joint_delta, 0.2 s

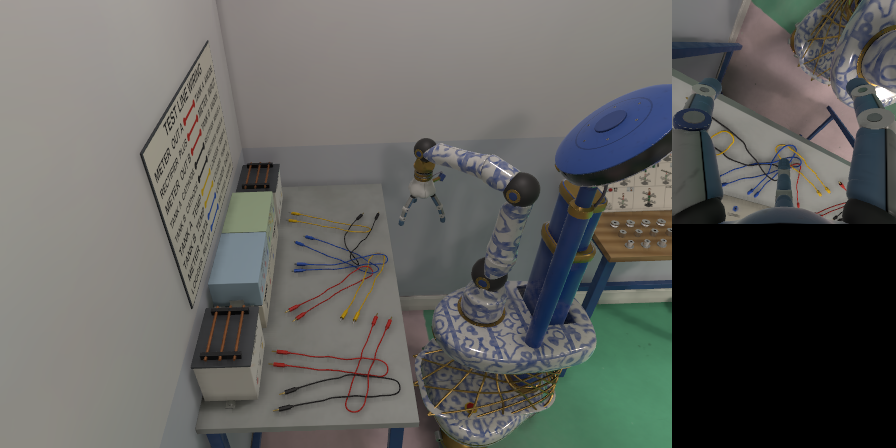R joints 42 -11 -9 108 -2 83 -140, 242 -234 114, 0 0 -100, 0 100 0, 142, tips 0 -82 147, 71 41 147, -71 41 147. Torso joints 289. Base. Camera 609 1056 1134, -5 -78 -63, -100 8 -3

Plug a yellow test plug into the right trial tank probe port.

R500499501501500500501500 B541484484
